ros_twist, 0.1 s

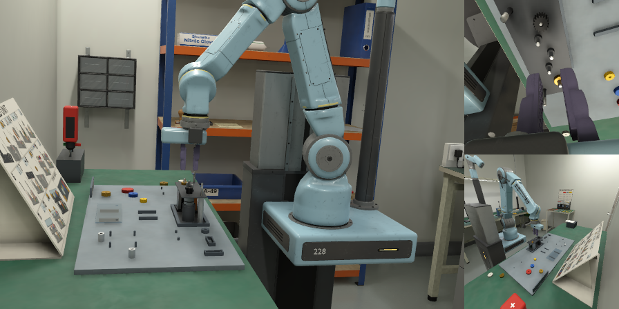R 76 -347 140, 0 0 -100, -8 -100 0, 17. Base. Camera 1244 -527 383, -96 23 -18, 22 97 6

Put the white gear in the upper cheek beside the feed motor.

twist: {linear: {x: 0.000, y: 0.000, z: 0.000}, angular: {x: 0.00, y: 0.00, z: 0.00}}
gripper: {position: 0.017}
cmd_vel: {linear: {x: 0.000, y: 0.000}, angular: {z: 0.00}}
